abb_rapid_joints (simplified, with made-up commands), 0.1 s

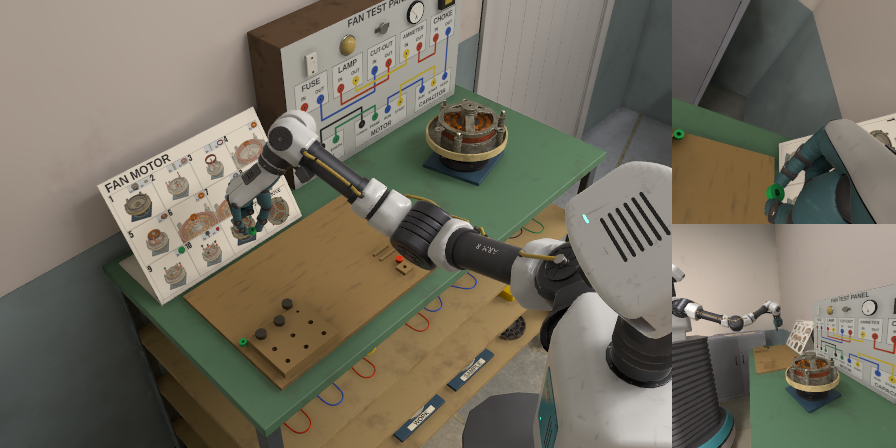R joints 53 43 63 59 -90 -42, 573 -505 191, 5 3 -100, 87 49 6, 4, tips 15 33 124, 16 59 125, 7 45 63, -10 42 56, -22 42 51. Torso joints 344. Base. Camera 252 467 1098, 11 -73 -67, -99 -11 -4
MoveAbsJ [53.4,42.6,62.9,58.7,-90.4,-42.2], v10, fine, tool0;
g_MoveTo 3.8;
Set_thumb [15.3,33.4,124.1];
Set_index [15.6,59.1,125.5];
Set_middle [6.8,45.4,62.9];
Set_ring [-10.4,42.0,56.1];
Set_little [-22.0,41.7,51.0];
Set_torso [344.5];
Set_base [0.0,0.0,0.0];

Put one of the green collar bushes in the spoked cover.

MoveAbsJ [53.5,42.8,62.2,59.0,-90.3,-42.7], v100, fine, tool0;
g_MoveTo 0.0;
Set_thumb [16.3,46.9,119.7];
Set_index [17.8,45.5,120.9];
Set_middle [6.7,45.4,62.9];
Set_ring [-10.6,42.2,56.0];
Set_little [-21.3,40.9,51.4];
Set_base [-0.5,-13.4,-1.0];
